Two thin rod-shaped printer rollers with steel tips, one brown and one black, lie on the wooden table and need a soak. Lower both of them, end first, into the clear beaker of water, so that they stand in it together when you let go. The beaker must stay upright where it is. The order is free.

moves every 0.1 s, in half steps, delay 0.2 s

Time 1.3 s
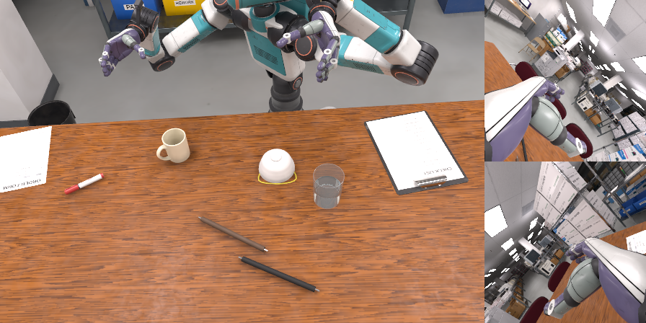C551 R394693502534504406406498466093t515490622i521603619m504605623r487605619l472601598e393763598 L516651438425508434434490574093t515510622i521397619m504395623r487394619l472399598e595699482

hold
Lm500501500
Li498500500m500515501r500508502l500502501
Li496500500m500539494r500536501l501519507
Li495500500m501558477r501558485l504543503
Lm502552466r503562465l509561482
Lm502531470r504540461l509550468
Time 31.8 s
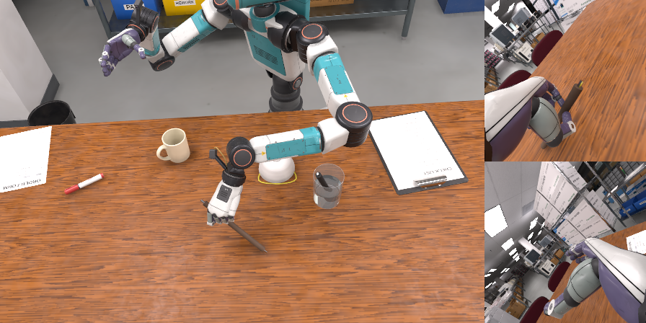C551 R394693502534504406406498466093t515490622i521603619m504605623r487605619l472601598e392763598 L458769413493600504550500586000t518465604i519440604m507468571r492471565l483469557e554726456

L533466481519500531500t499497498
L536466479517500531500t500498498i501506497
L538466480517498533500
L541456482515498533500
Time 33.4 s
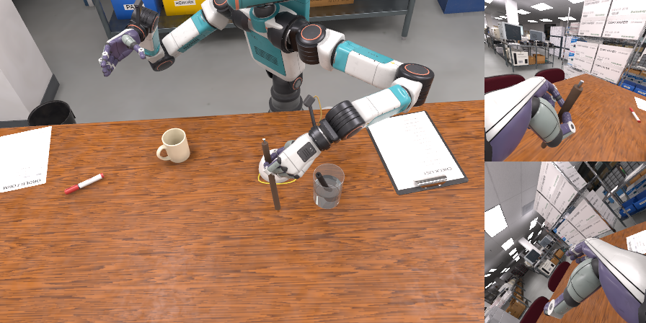C551 R394694502534504406406498466093t515490622i521603619m504605623r487605619l472601598e392763598 L494715420428565525544515588000t518466604i519440604m507468571r492471565l483469557e597716481

L568464570493500503500
L570474570493500503500
L574488571495502503500i502510494
L570508568497502504500
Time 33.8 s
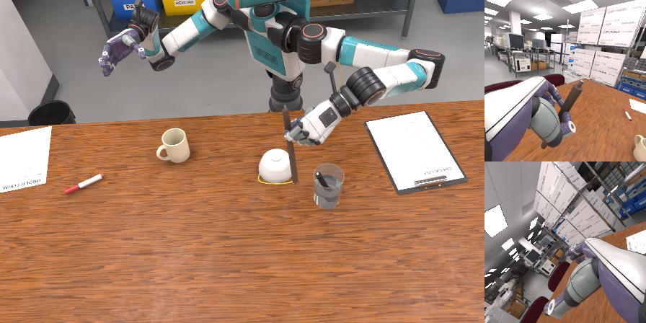C551 R394694502534504406406498466093t515490622i521603619m504605623r487605619l472601598e392763598 L508705435426565520543521588000t518466604i519441604m507468570r492471564l483469556e609715496

L565526561497500506500
L555538549
L541542535502502502500
L525536520502502502500
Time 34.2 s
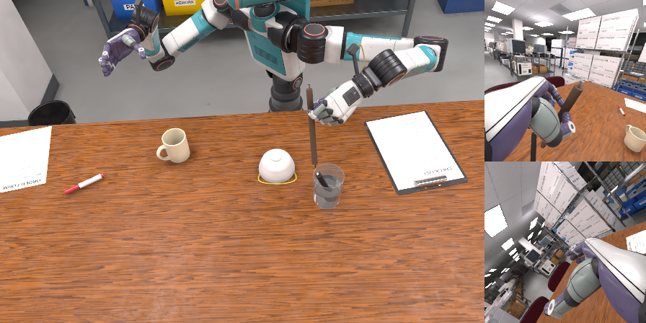C551 R394694502534504406406498466093t515490622i521603619m504605623r487605619l472601598e392763598 L524707451424562517541526587000t517466604i519441604m507468570r492471564l483469556e619722522

L515526510
L507514505t501493495i502509495
Lt500496497i501506497
L500500500t500497497i501505497
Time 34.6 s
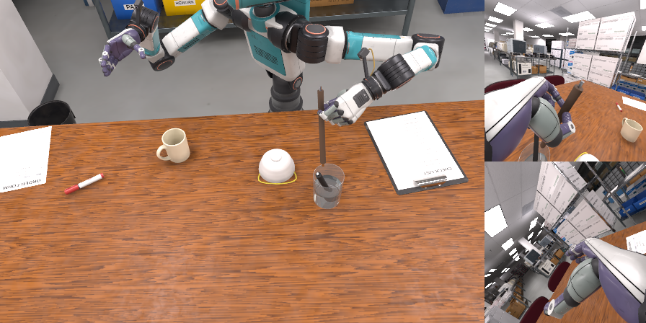C551 R394694502534504406406498466093t515490622i521603619m504605623r487605619l472601598e392763598 L529714455423561518542526587000t517466604i519441604m507468570r492471564l483469556e620727528

Lm500500501l500500501
Lr499500499
L502502500t500498498l501500502
L502508498
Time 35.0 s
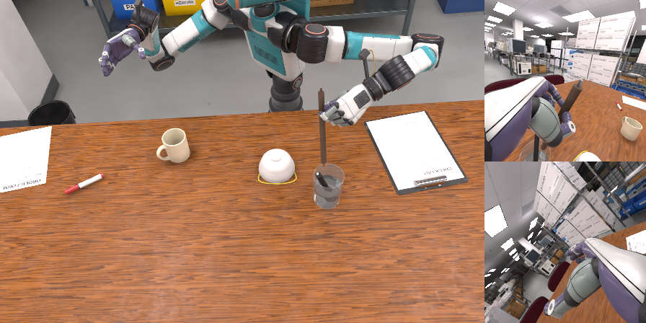C551 R394694502534504406406498466093t515490622i521603619m504605623r487605619l472601598e392763598 L529714456423561519542526587000t518465604i519440604m507468570r492471564l483469556e620727528

L503516496
L501526492502500498500
L500540490
L500552488502500498500m500500502r500499499l500500502
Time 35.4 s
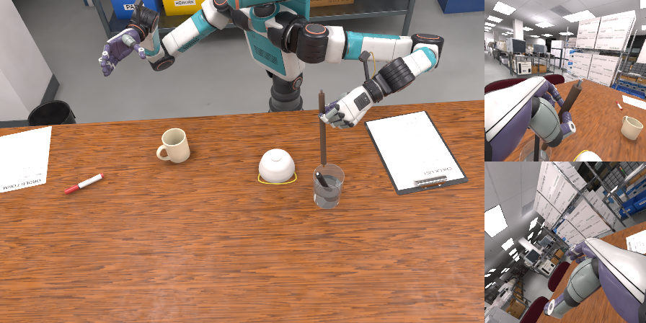C551 R394694502534504406406498466093t515490622i521603619m504605623r487605619l472601598e392763598 L530716455423561519542526587000t518466604i519440604m507468571r492471564l483469557e620728528

L500558488e499520504
L500560488i501506497e498524502
L500562488
L500562486
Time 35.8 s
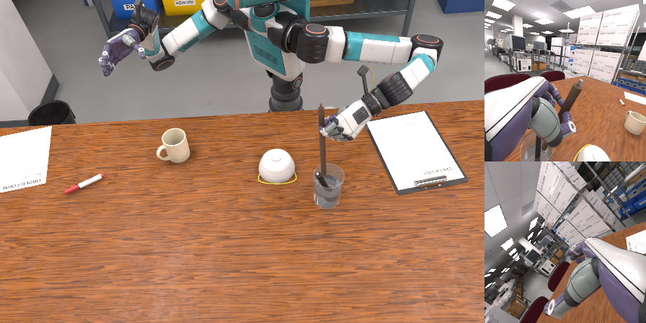C551 R394693502534504406406498466093t515490622i521603619m504605623r487605619l472601598e393763598 L529729452424562520542524587000t518466604i519440604m507468572r492471565l482470558e619732529

L502556488t499496497i501507496m500500499l501499500
R500498500 L500550490t499497497i501506497m500500498r500501498
L497540493
L499532494t499498498m500499500r500500499l501500501
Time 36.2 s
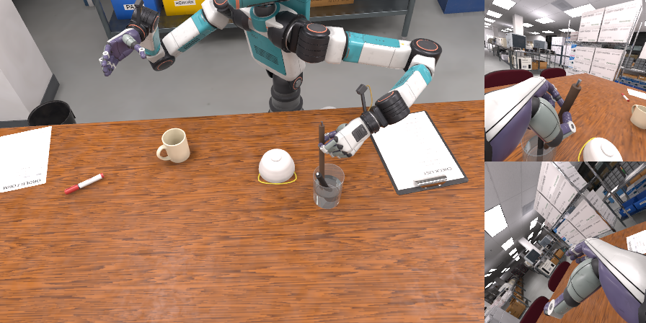C551 R394694502534504406406498466093t515490622i521603619m504605623r487605619l472601598e393763598 L530742449424562520542524587000t518466604i519440604m507468572r492470565l482469558e619736529

R500500502 L499524494m500500501
L501520496
L500514498t500498498m500500501r499500500
L502510498l501500501
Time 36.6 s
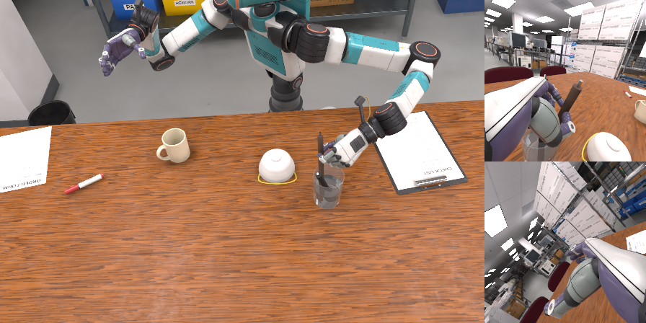C551 R394693502534504406406498466093t515490622i521603619m504605623r487605619l472601598e393763598 L529749448424562520542524587000t517466604i519440604m507467571r492471564l483469558e618737528

L502508498
L502508500
L500506500
R500498500
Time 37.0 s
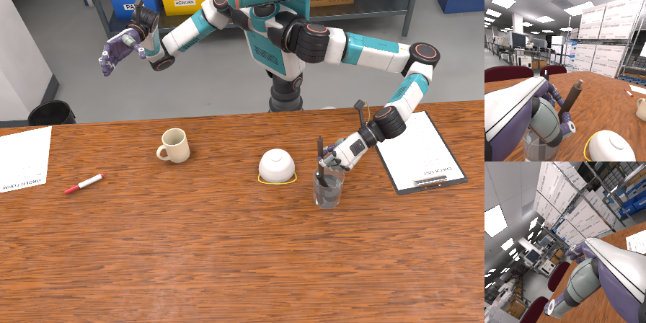C551 R394694502534504406406498466093t515490622i521603619m504605623r487605619l472601598e393763598 L529752447424562520542524587000t518466604i519440604m507467572r492471565l483469558e618738528

hold
hold
Lt500498499i501504498
Lt500499499i500501499l500500501
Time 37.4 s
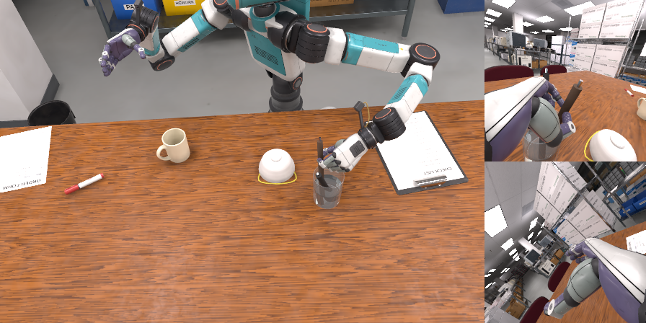C551 R394693502534504406406498466093t515490622i521603619m504605623r487605619l472601598e392763598 L529753447424562520542524587000t518466604i519440604m507467572r492471565l483469558e618738528

Lt500501500i500499500l501500500
L502498500l501500500
Lt500501500l501500500
Lt500501500i500499500
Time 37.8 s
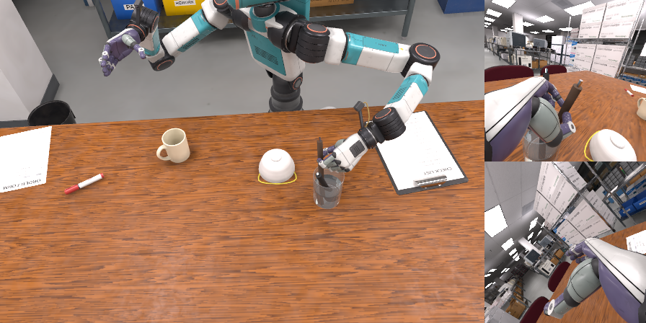C551 R394693502534504406406498466093t515490622i521603619m504605623r487605619l472601598e392763598 L529753447424562520542524587000t518466604i518439605m507467572r492471565l482469558e618738528

Lt500504501i499497500
Lt500508500i499493501m500499503r500500503l500500502
Lt500510501i499490501m500498506r500501506l500499505
Lt499509500i499490500m500498510r500499510l500500505
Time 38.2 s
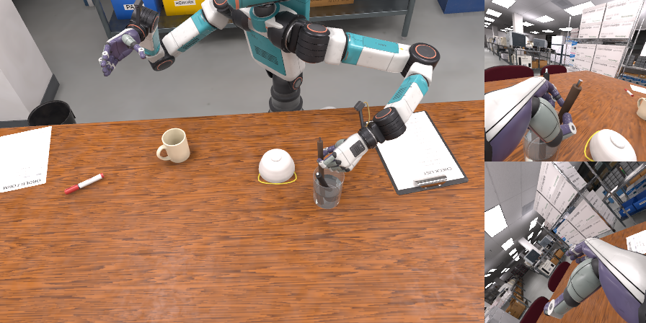C551 R394693502534504406406498466093t515490622i521603619m504605623r487605619l472601598e392763598 L529752447424562520542524587001t518468605i518437605m507467572r492471565l482469558e618738528

Li499493500m499498510l500499509
Lm499498507r499498507l500499508
Lm500498505
Lm500499503
